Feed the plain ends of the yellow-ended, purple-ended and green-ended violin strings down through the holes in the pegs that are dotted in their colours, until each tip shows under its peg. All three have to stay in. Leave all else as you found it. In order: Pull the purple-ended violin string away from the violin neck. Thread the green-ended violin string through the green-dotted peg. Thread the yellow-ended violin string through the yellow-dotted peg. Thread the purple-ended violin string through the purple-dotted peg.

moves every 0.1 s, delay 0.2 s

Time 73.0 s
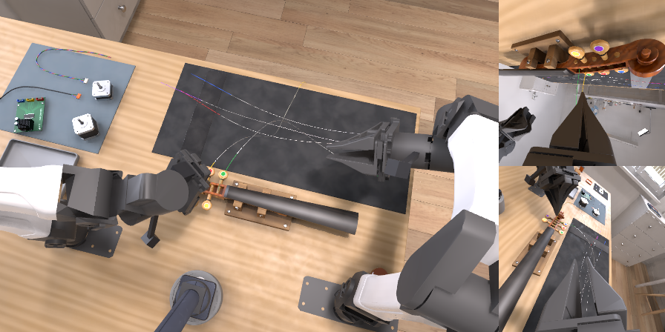C571 R536639301414541529496437577015 L485664293564559549437504578000

L500505501501502501500
hold
L500504501501502502500
hold
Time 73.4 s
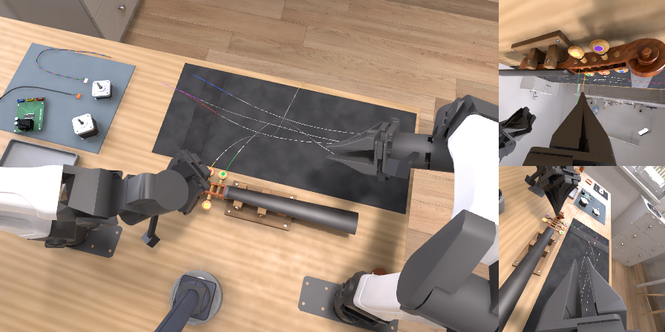C571 R536639301414541529496437577015 L485664293565558549438503578000

hold
hold
L500505500500501502500
L500508500500501503500
L500509500500501503500
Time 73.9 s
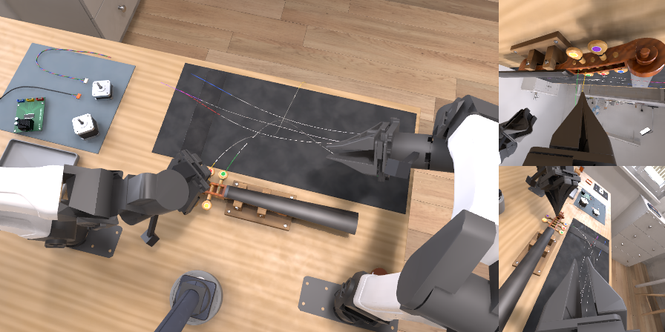C571 R536639301414541529496437577015 L485664293565559549439502579000

L500509499500501503500
L500508500
L500509500
L500510500
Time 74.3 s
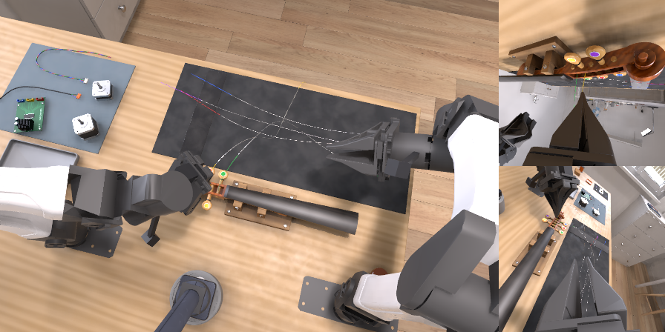C571 R536639301414541529496437577015 L485666293563560549439500579000

L499511500
L498511500
L499510500
L499508500
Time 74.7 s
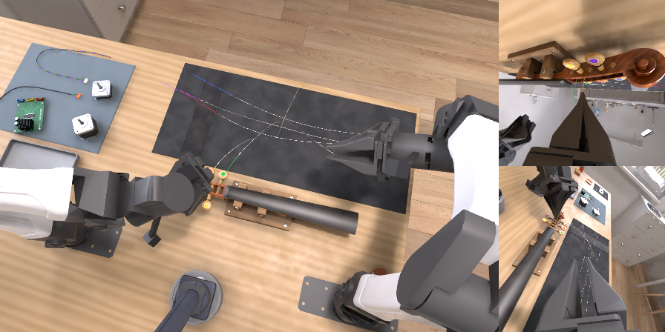C571 R536639301414541529496437577015 L485668293563560549439500579000

hold
hold
hold
hold
